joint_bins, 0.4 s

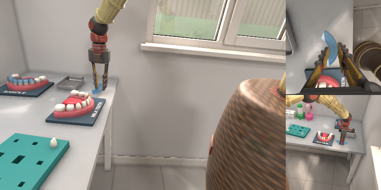R joints 15 52 27 54 0 48 -129, 746 -186 842, -1 0 -100, -91 -41 1, 26. Torso joints 302. Camera 258 409 1153, 35 -84 -42, -90 -43 10

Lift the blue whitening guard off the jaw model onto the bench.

128 134 128 125 129 126 127 72 128
